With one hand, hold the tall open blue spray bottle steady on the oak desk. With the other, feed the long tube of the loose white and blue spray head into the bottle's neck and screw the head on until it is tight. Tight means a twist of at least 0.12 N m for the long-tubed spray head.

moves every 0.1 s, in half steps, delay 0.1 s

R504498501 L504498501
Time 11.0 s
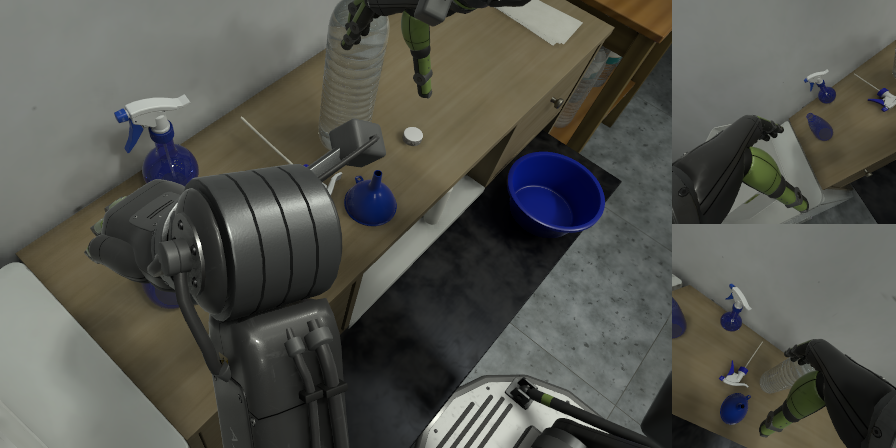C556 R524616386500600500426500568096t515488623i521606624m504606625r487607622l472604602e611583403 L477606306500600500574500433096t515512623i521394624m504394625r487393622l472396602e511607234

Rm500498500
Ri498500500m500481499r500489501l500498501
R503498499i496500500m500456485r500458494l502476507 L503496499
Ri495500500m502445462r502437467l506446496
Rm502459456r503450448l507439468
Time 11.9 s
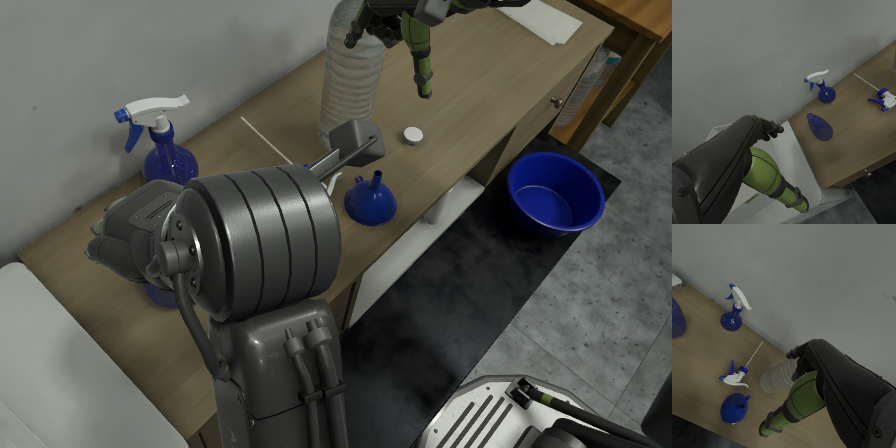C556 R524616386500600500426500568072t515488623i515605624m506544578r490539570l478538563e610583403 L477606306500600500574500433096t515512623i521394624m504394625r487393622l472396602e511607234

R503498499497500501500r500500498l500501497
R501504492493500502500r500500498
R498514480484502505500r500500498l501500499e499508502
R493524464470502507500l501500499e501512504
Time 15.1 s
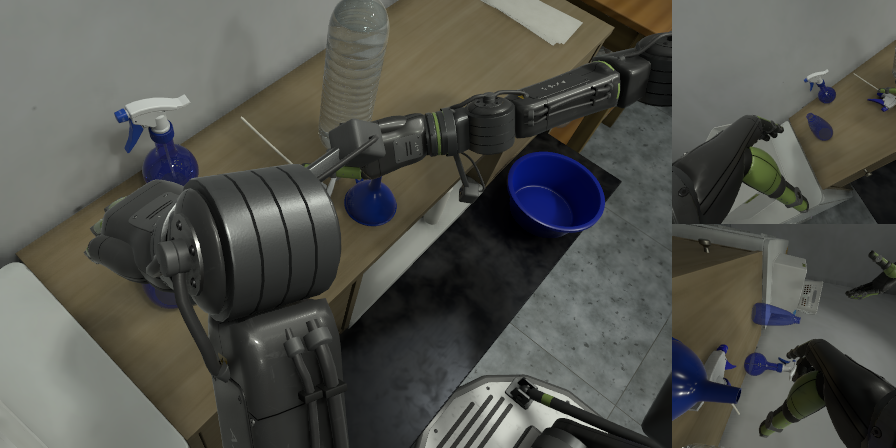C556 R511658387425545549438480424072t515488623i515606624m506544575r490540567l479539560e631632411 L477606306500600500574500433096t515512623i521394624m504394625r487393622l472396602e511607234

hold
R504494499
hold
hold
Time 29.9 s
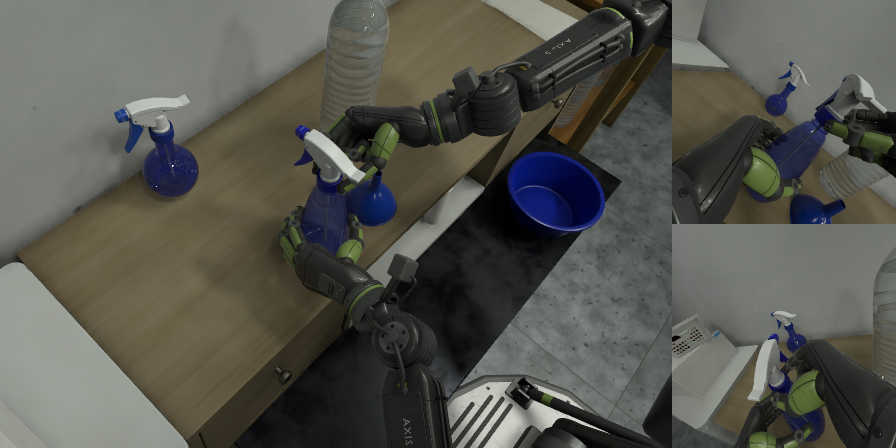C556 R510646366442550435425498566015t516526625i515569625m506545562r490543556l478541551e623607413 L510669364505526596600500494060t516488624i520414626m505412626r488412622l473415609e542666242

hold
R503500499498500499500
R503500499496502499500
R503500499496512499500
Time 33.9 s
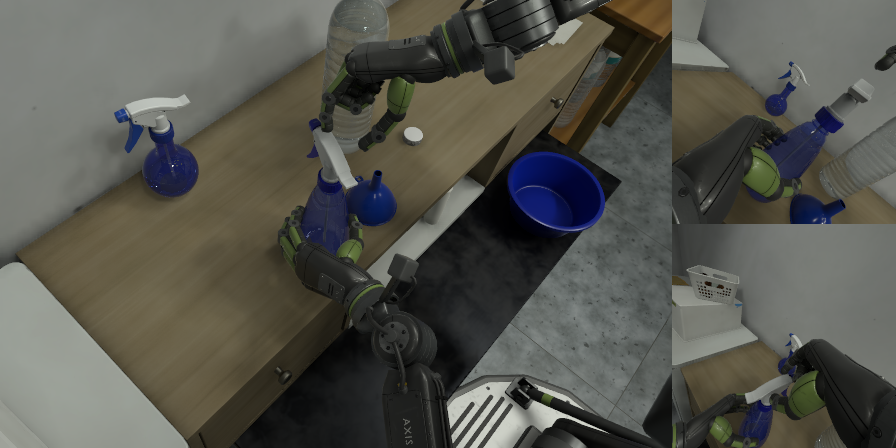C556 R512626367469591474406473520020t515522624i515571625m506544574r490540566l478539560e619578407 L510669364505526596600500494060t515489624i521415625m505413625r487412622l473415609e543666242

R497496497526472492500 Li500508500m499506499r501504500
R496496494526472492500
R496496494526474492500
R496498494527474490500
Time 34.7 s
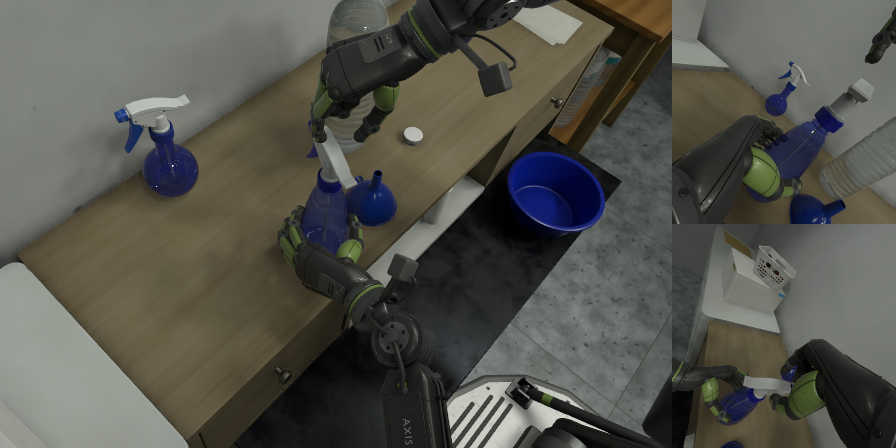C556 R511625366486599501404487475020t515522624i515571625m506544574r490540566l478539560e611576401 L510669364505526596600500494060t515489624i521415626m504413625r488412621l473415609e543666242

R496498494526474492500
R497498497521476492500
R499498496516482495500
R501496498509490497500
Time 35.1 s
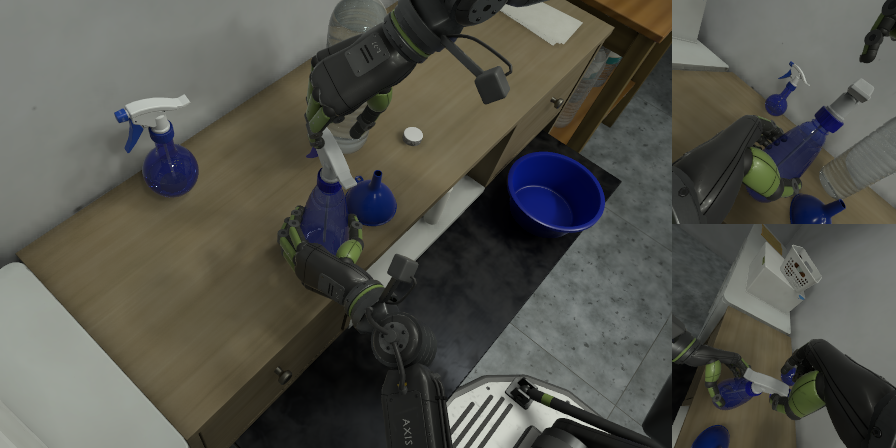C556 R510626365491598516410499456020t515522624i515571625m506544574r490540566l478539560e606577396 L510669364505526596600500494060t515489624i521415626m504413625r488412621l473415609e543666242

hold
hold
hold
hold
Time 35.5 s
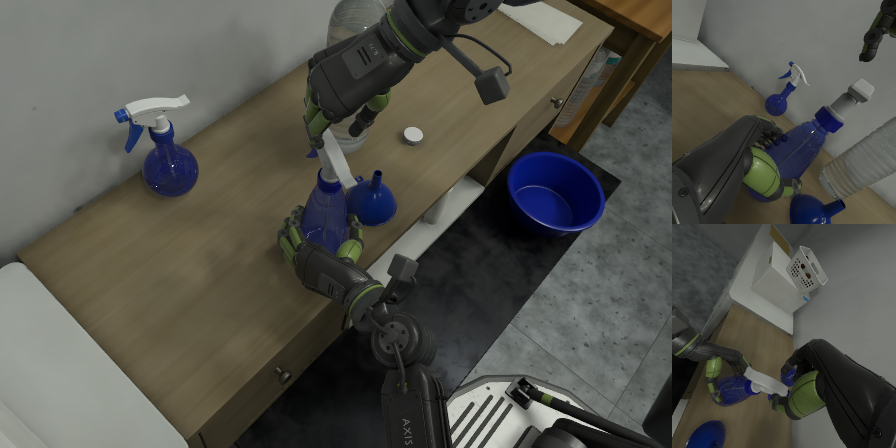C556 R510625365491598518411500455020t515522624i515571625m506544574r490540566l478539560e605577396 L510669364505526596600500494060t515489624i521415626m504413625r488412621l473415609e543666242

hold
R504500501
hold
hold
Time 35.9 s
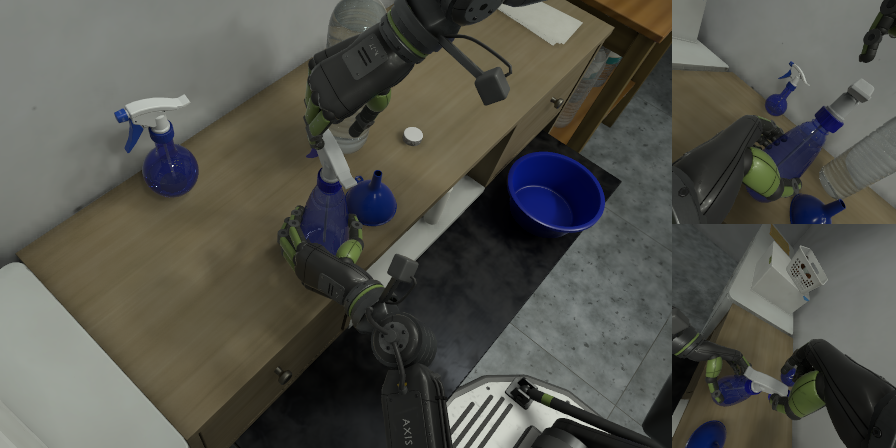C556 R510626365491598518411500455020t515522624i515571625m506544574r490540566l478539560e605577396 L510669364505526596600500494060t515489624i521415626m504413625r488412621l473415609e543666242

hold
R506516500501496503500e501502503
R508536501501494503500t500504500i500496500
R506542500t501508499i501494499m500500499r500500499l501500499
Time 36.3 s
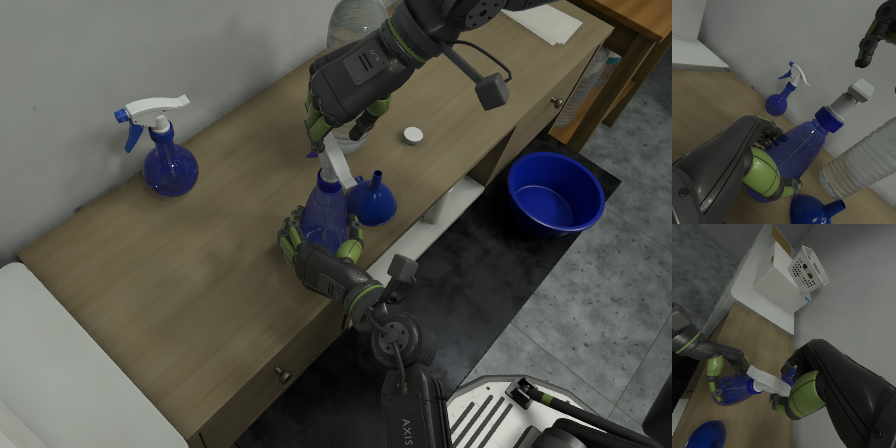C556 R510628365490598518412500453020t515522624i515571625m506544574r490540566l478539560e605577396 L510669364505526596600500494060t515489624i521415626m504413625r488412621l473415609e543666242

R504538501500498500500t500505500i500497500m499500500r500501500l501500500
R504522501t500504500i500497500r500501500
R503506499t499502501i499503501m500500501r500500501
Rt500503500
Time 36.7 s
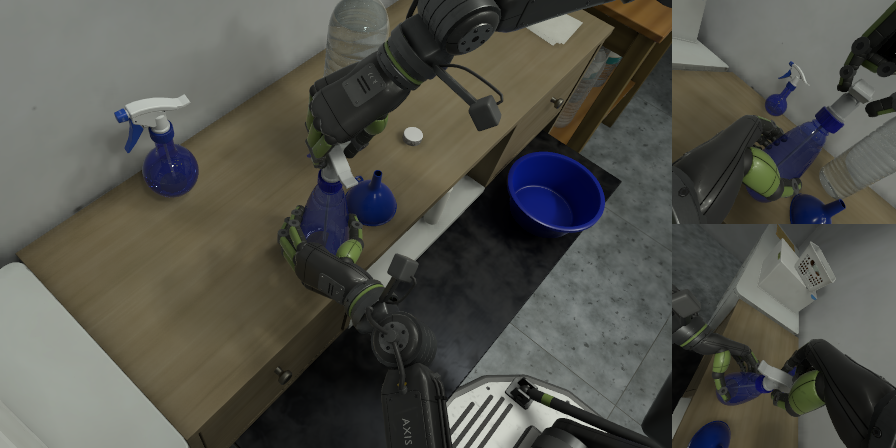C556 R510635366490598518412500452012t515529624i515568625m506543574r490541566l479539560e605581397 L510670364505526596600500494060t515489624i521415626m504413625r488412621l473415609e542666242

Rt500504500
Rt500505500
Rt500505500
Rt500504500
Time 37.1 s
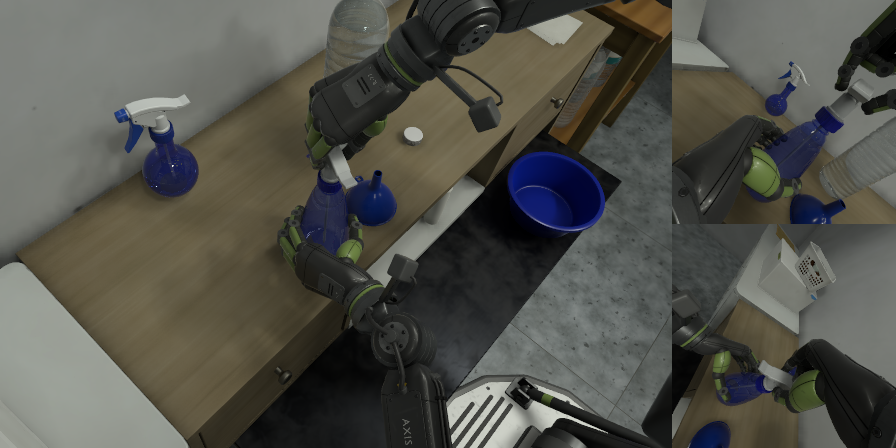C556 R510635365490598518412500452008t515534625i515570626m506544574r490540567l479539560e605581397 L510669364505526596600500494060t515489624i521415626m504413625r488412621l473415609e542666242

Rt500505500
Rt500505500
Rt500501499i500497499
Rt501510496i502487497m500500498r500500498l500500499
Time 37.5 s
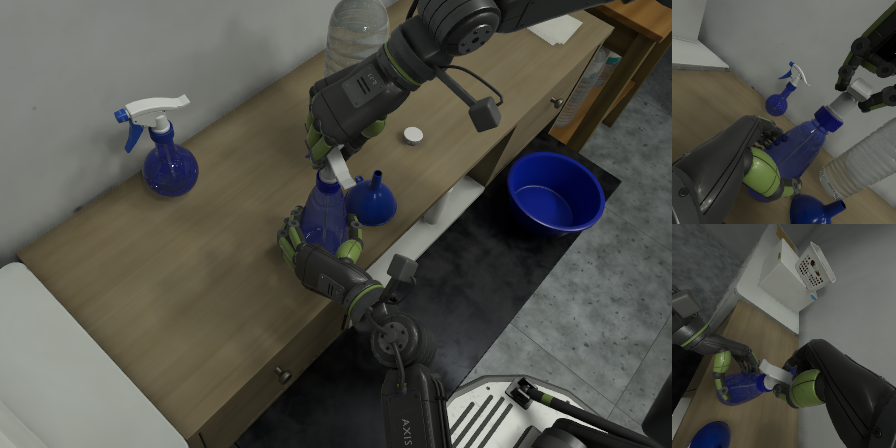C556 R510635365490598518412500452004t515538625i515570626m506544574r490540567l479539560e605581397 L509669364505526596600500495060t516489625i521415626m504412625r488412621l473415609e542666242

Rt502521491i503476493m500500497r500500497l500500497
Rt504529486i505470489m500500497r500500497
R504496501500504500500m500500497r500500497l501500497
R502496501494522498500t504529486m500500497r500500497
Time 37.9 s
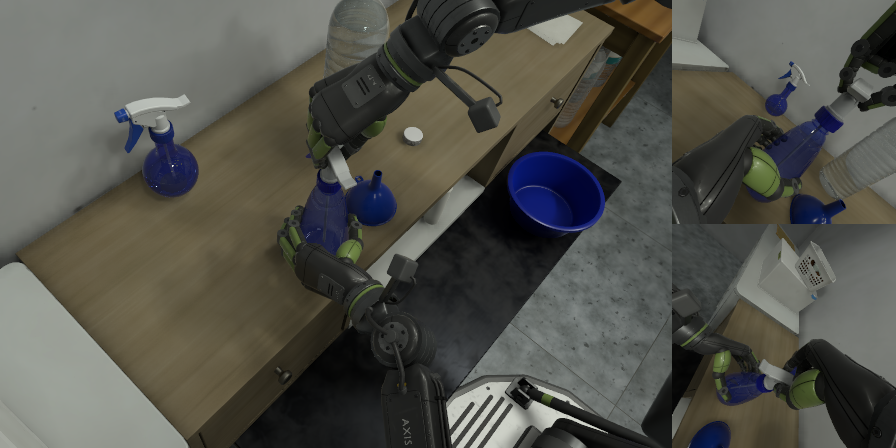C556 R510635365490598518412500453001t516539624i516566625m506544571r490540563l479539557e605581397 L510669364505526596600500494060t516489625i521415626m504412625r488412621l473415609e542666242

R501496503487544496500m500500497r500500497l501501498
R501496503478566495500m500500497r500500497l500500498e495462477
R501496504474584496500
R503496505471592499500m500500497r500501497l500500498
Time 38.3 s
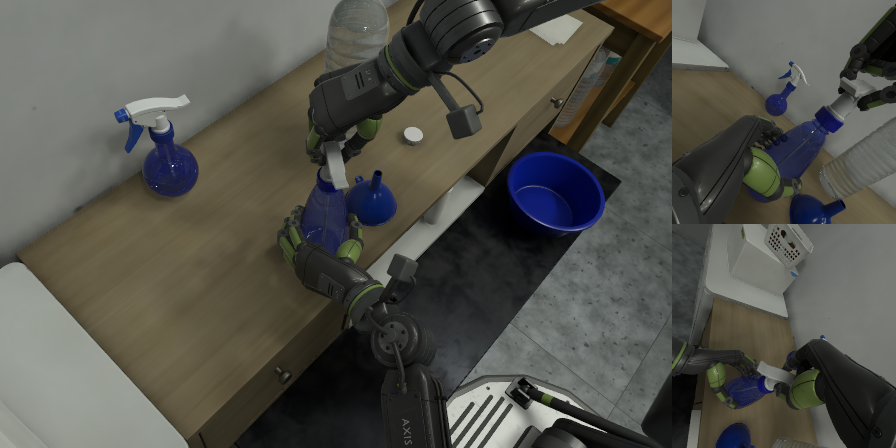C556 R510635366498600508401499488001t515539624i516566625m507544568r490540560l479540554e605576395 L510669364505526596600500494060t516489625i521415626m504412625r488412621l473415609e542666242

R504498506469594505500
R506498506469596511500m500500497l500501498e495466471
R507498504472596514500m500501498r499501498e490466465
R508498501477594518500e483494475
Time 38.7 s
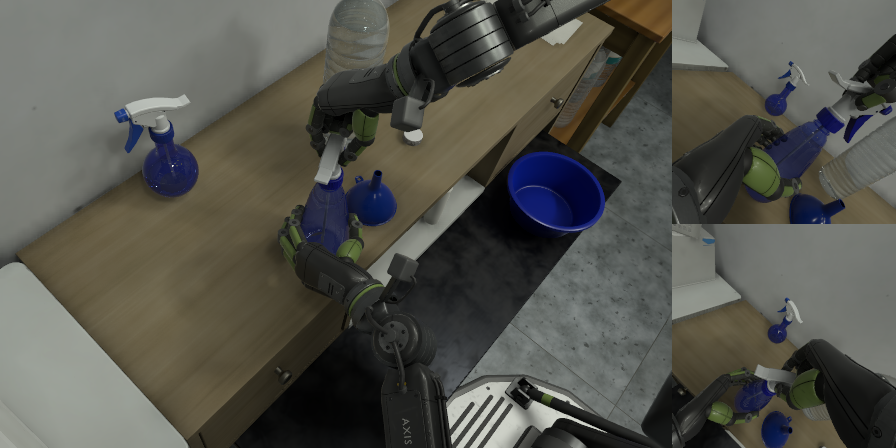C556 R511635366490599487421500561001t514539624i516566625m507544564r490541557l479540552e603567387 L510669364505526596600500494060t516489625i521415626m504412625r488412621l473415609e542666242

R507500498484594518500t505521491i502479493m500501498l500501499e472534491
R505498497490594518500t506513495i501487496r500501499l500501499e459564491
R504498499495592515500e450578479
R505498497498576512500t505514495r500502499e454570472
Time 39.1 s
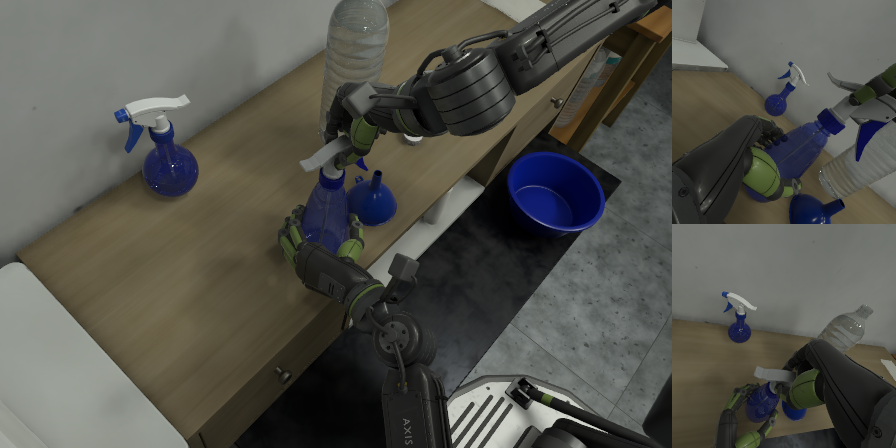C556 R511635366471595491470500595002t514539624i515566625m507545562r490542556l478541551e598574385 L510669364505526596600501494060t515489625i521415626m504413625r488412621l473415609e542666242

R505494497500556506500t503510497i501491498r500501500e465556472
R504484499499530502500t500504499i500497499r500500501e480534483
R504468501499510502500t500499500i500501500e492512493
R503450503t500498500i500503500r500499500e503490499 L503502499
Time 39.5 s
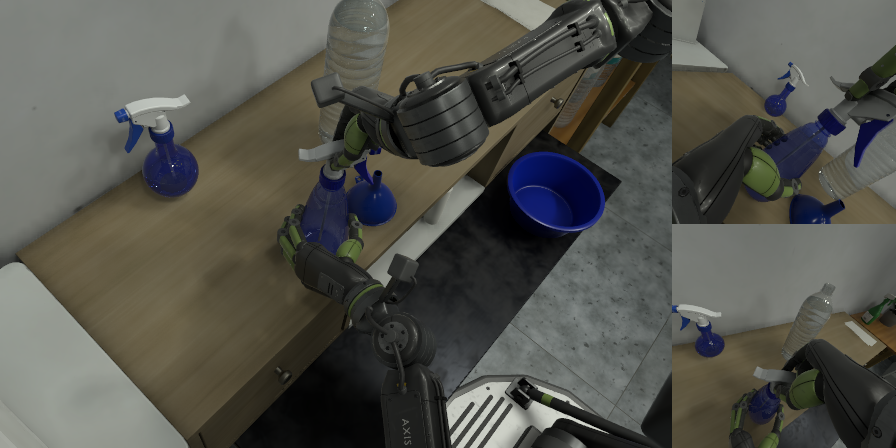C556 R510633365466594501504500600006t514536625i515568625m507545562r490542556l478542551e591586380 L510669364505526596600501494060t515489625i521415626m504413625r488412621l473415609e542666242

R506446502500496500500t500497499i500504500
R504464501501474498500t501486499i500508500m500499505r500500503l500499504
R501486503501450496500t500487500i500503500m500499508r500499504l500499503
R500498506503426491500i500499500m500499509l501498506
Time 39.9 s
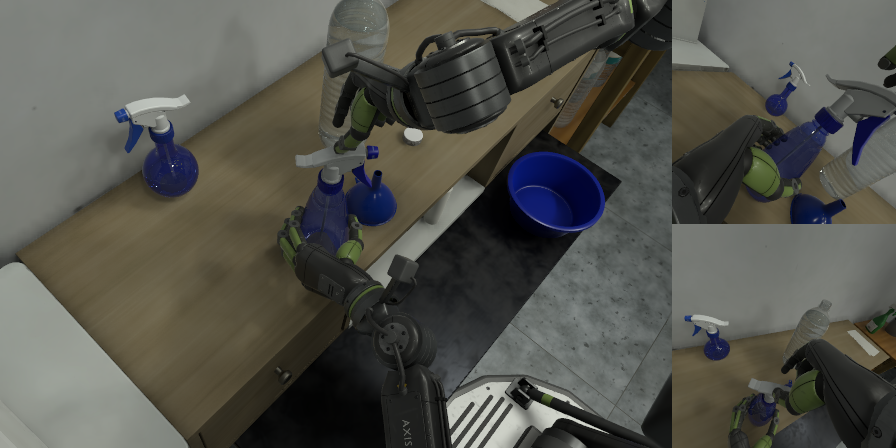C556 R511625366468595495485500599019t515525624i515575625m507544567r490542559l478541554e594583385 L510670364505526596600500494060t515489625i521415626m504413625r488412621l473415609e542666242

R498498506504408487500t500497500m500500506r500499506l500500503e542502558
R497496501510400482500m500500504l500500503
R498496499514398482500r500499505l500500502
R497498497523400482500m500500502r500500502
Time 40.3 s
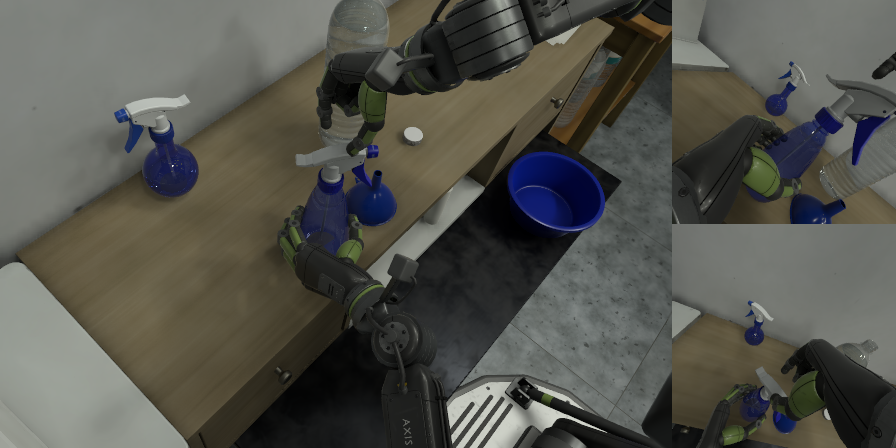C556 R510625366488598486424500565020t515523624i515572625m507543573r490540565l478540558e602584395 L510670364505526596600500495060t515489625i521415626m504413625r488412621l473415609e543666242

R497498495528400486500r500500501e509508511
R500498494533398490500l501500501 Lr499503500
R504496495535398497500
R506498496533400502500
